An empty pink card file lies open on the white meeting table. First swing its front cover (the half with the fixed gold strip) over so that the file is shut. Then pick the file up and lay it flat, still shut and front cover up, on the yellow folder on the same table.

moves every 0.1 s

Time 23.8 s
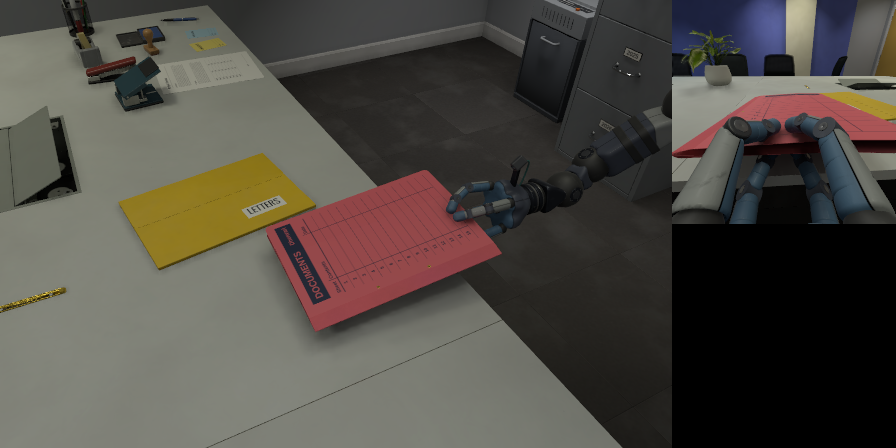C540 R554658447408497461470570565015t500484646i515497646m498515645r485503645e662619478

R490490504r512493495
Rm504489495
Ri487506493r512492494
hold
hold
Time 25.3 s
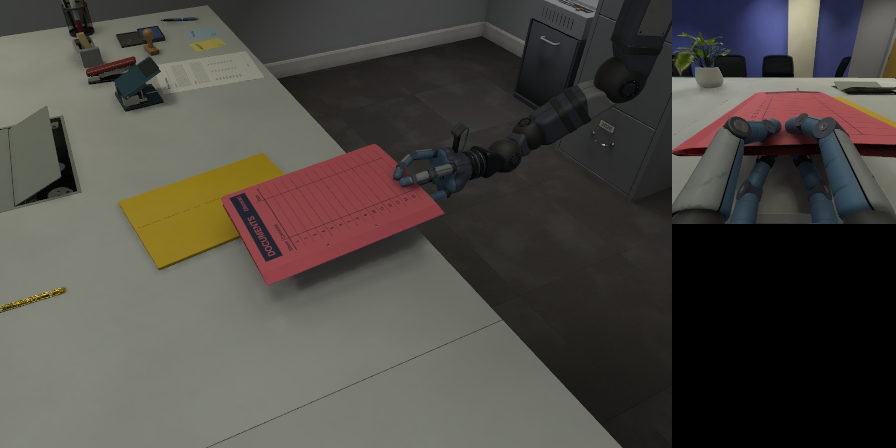C540 R530656470411497455466571562015t500484646i515498646m498515645r485502645e640619505

B508432519
Rm508490495 B509431518
B509431518
B508433518
B508436517
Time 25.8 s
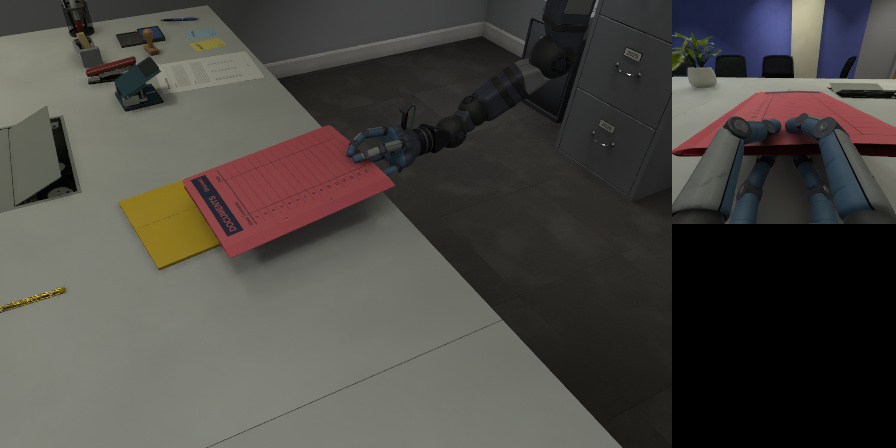C540 R510656488414497449462570560015t500484646i515498646m498515645r485502645e615619532

Ri486510493m509490495 B507440516
B507446514
B506453512
B504462510
Rt499511494i486510492m510489494 B503470508
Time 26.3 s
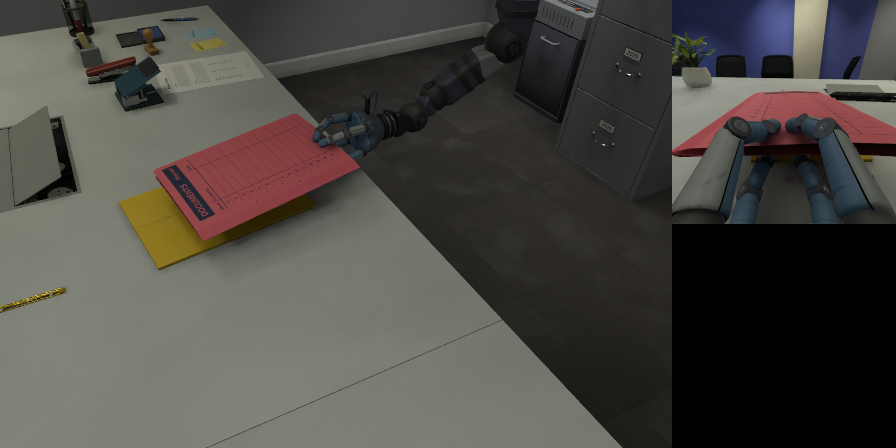C540 R492655503417497445459570558015t500484646i515498646m498515645r485503645e596619552

B502479506
B501489503
hold
hold
hold
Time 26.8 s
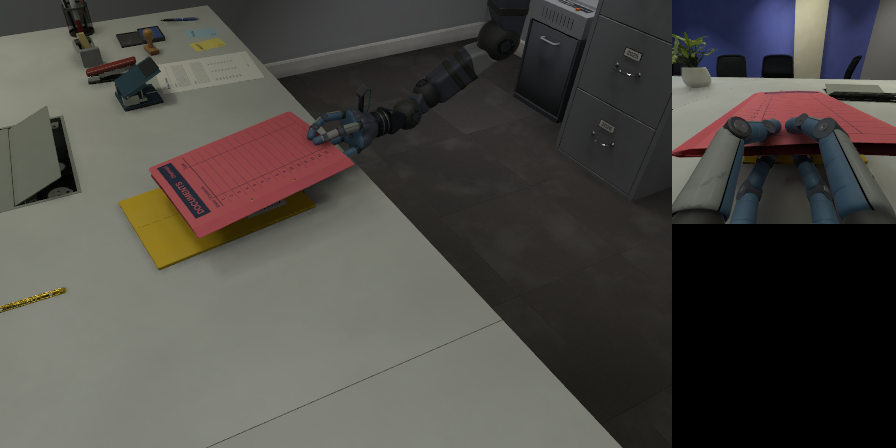C540 R489656505417497444459571558015t500484646i515498646m498515645r485503645e592619556

R499500500499500501500
hold
hold
R500499500
hold
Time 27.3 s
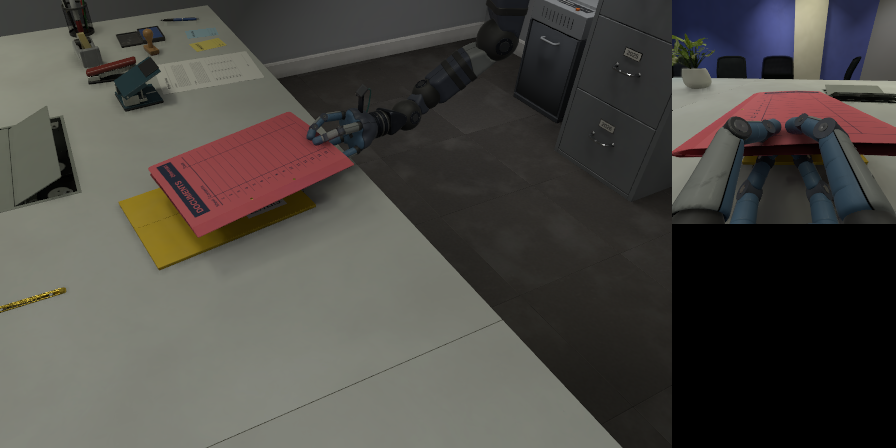C540 R489656505417496444458571557015t500484646i515498646m498515645r485503645e591619556

hold
hold
R490502497500500500500
R479504494500500499500
R467507491501500499500
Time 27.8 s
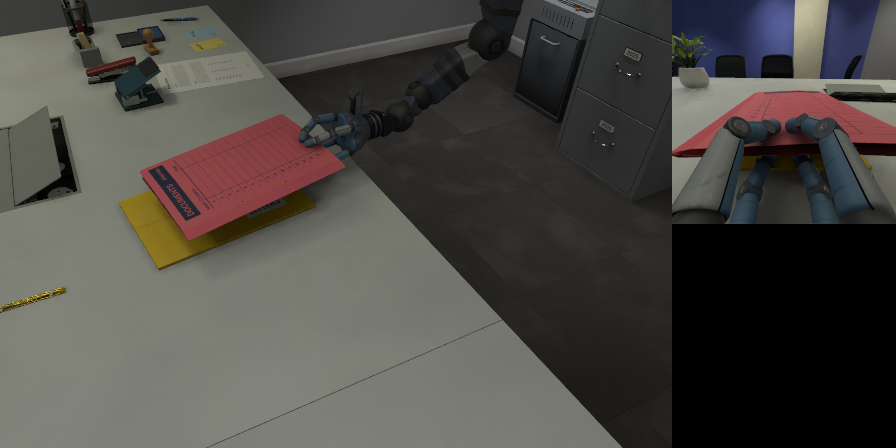C540 R483657503417497444459571557015t500484646i515498646m498515645r485503645e586619555

R464512490501500498500
R471513491501500499500
R481514494501500499500
R490515496t499509495i490508494m508493496r508491496
R493512497503499496500
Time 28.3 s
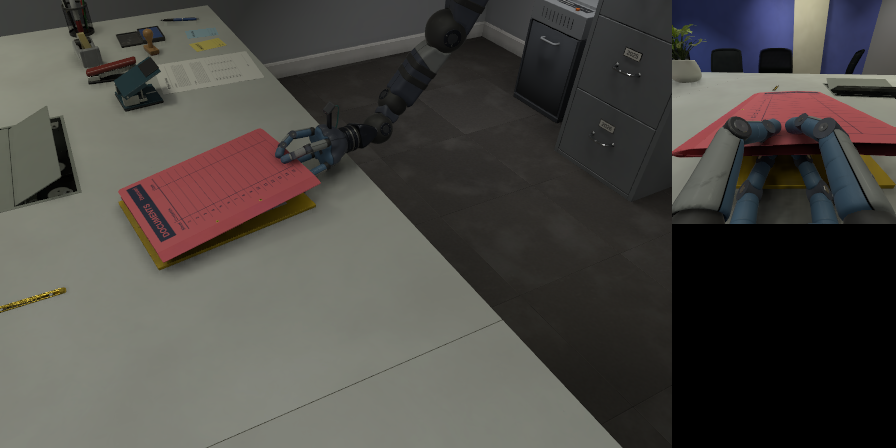C540 R472664499417500444461571559015t500484646i515498646m498516645r485503645e560612551

R495509499506499492500t499510495i489509494m509491496r510490495
R503511501507500489500t499511494i487509493m509489495r511489494
R500508501507501488500t499511494i486509493m509488494r512489494
R498505499507501489500t499511494
R500503500505501492500t499509495i489508494m509489494r511490494
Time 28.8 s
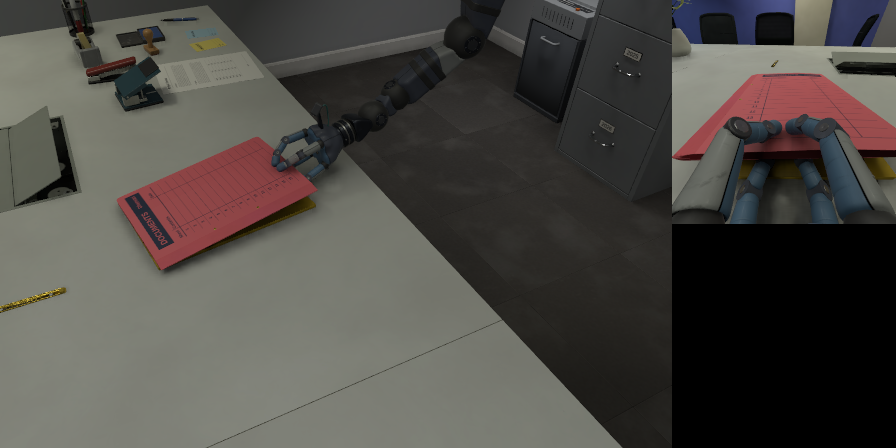C540 R471668499419522446473569567015t500486645i515499645m498517646r484503646e572616551

Rt499506497i492507496m508491496r509491496
Rt499506497m508491495r509491495
R500501500t499506497m508490495
Rt499506497
Rt499505498i493503497m503492496r508496496
R499500499501500498500t500502499i497502499m502497499r503497499
R499499499503500496500t500499500i501500500m501500500r500499500
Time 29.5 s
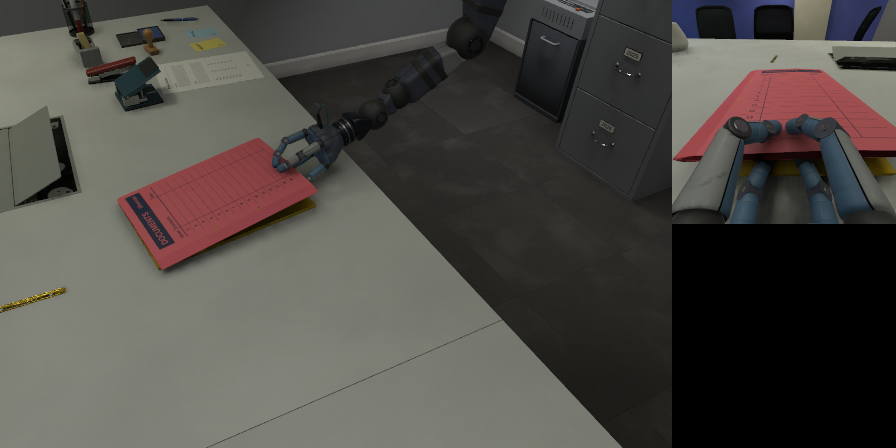C540 R471669499419525446475569568016t500485645i515499645m497517646r484504646e573617551

R498499498506499492500m501501500r499499500
R497500498508500488500t500501500i500501500m501499500r501499500
R496499498509500486500t500501500i500501500m501499499r501499499
R496499497510500485500t500499500i501501500m501500499r500499499
R496499498511500484500t500495500i505501500m502503499r497498499
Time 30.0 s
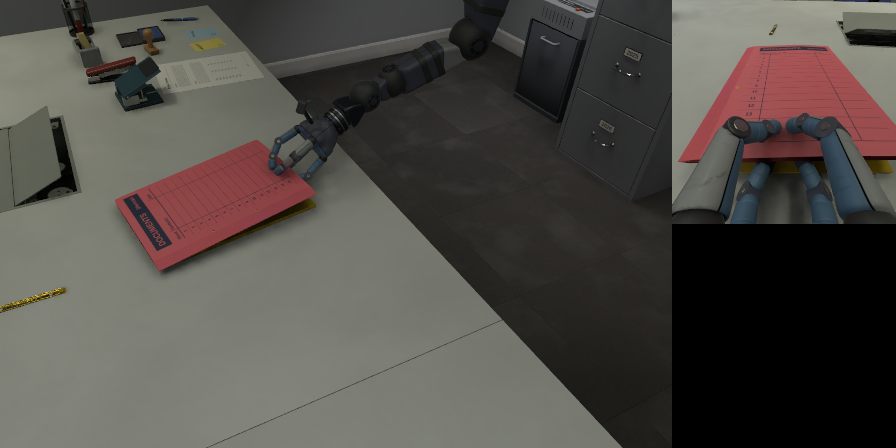C540 R470669498427548451488562578019t500485645i516498646m497520647r481505647e574617551

R497499498511500484500t500497500i503502500m503500499r499497499
R498499499511500484500t500494501i506502501m504503499r496496499
R499500500511500484500t500495501i505503501r497496499
R500500500510500484500t500491501i508504501m504504499r495495499
R501500500510500485500i506505501m504501498r497494499
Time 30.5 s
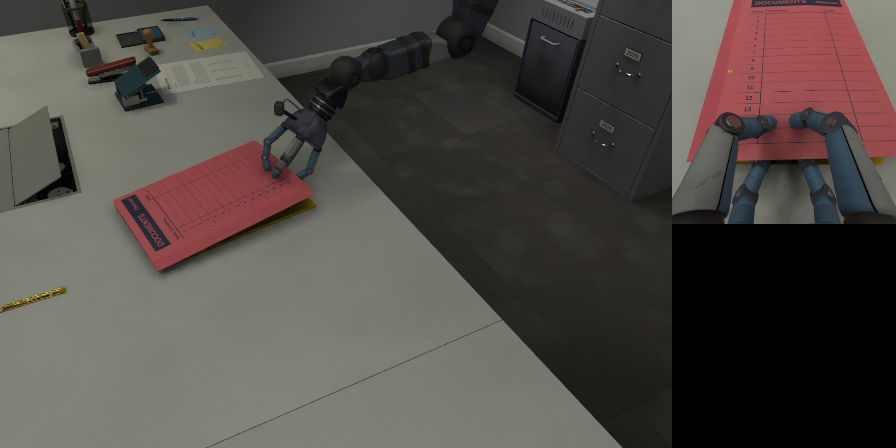C540 R469669498444574462504547588034t500476646i524496646m498527647r474503646e565614547

R503500502509500486500t500491500i508506501m505503498r495493499
R504500503508500488500t500493500i508507501m505502498r496494499
R506500504506501490500t500491500i510507501m505504498r495494499
R507499505504501493500t500492500i509508501m503503498r495495499
R509495506502502496500t500490500i510509500m502505498r493496499
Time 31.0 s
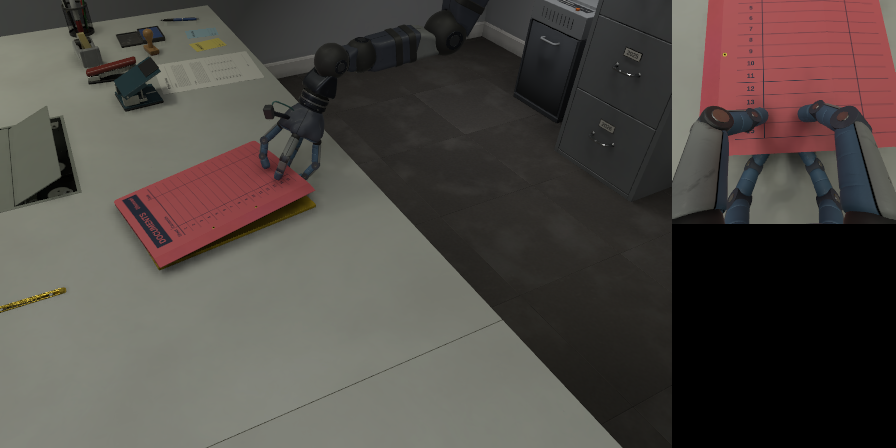C540 R472669500458587472512535593057t500463646i537498646m502536646r465498646e559611544

R509491508501504498500t500491500i509508500m501505499r492498499
R511483508499505502500t500496500i506501499m499507500r490500499
R512476509498506504500i502497500m498506501r494503500
R512471509497506505500t500497500i503495500m497507501r495504501
R509468508496506506500t500497500i502497500m498504501
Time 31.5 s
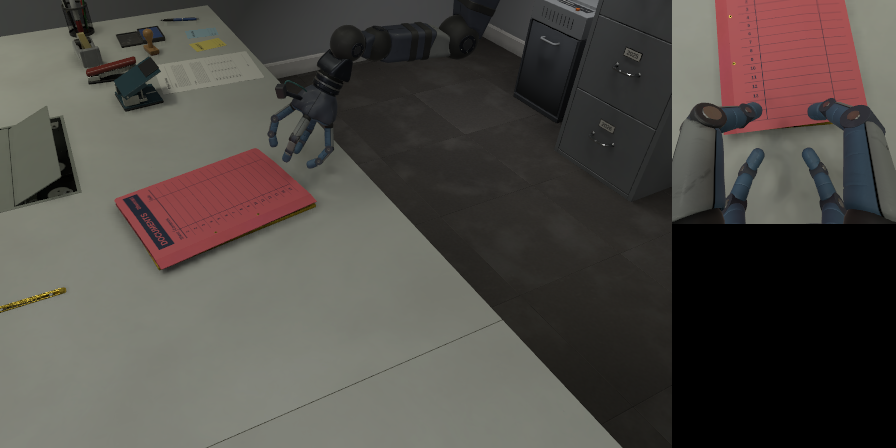C540 R478659504453584474519538591073t500455646i545502646m501544646r455498646e567615547

R506472506497505505500t500494500i505498500m499506501r495502501
R505479504499504503500t500492500i507500500m500508500r493501500
R501487501t500490500i510500500m500511500r490500500
R500496500500501501500t500489500i511500500m500512500r489500500
R499500501t500491500i510500500m500510500r490500500
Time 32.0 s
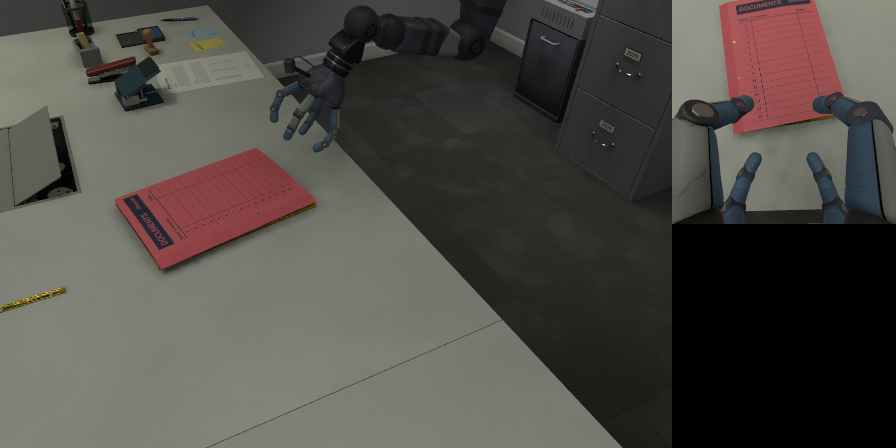C540 R479649506447581475522541588097t500443646i556500646m500556646r444500646e572616548

Ri507500500
hold
hold
hold
hold
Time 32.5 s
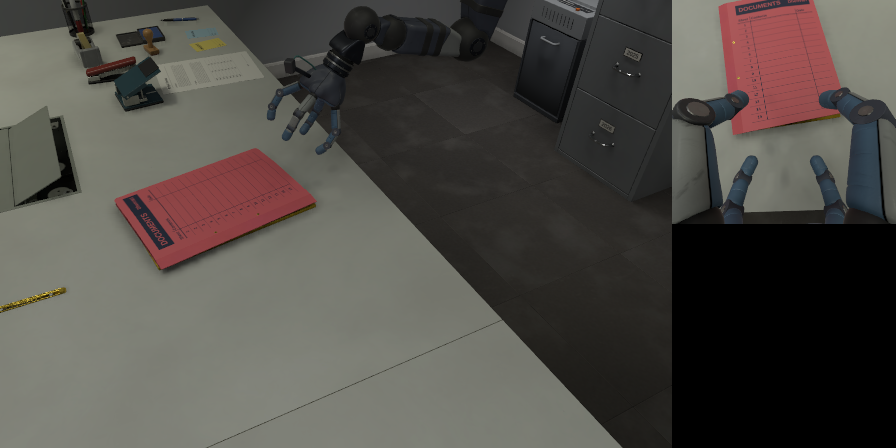C540 R479650506447581475522541588108t500438646i562500646m500562646r438500646e572616548

hold
hold
hold
hold
hold
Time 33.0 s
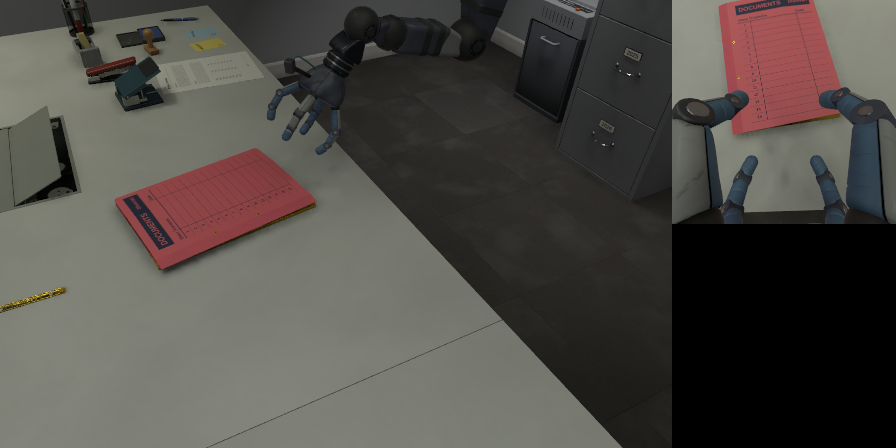C540 R479650506447581475522541588108t500438646i562500646m500562646r438500646e572616548

done
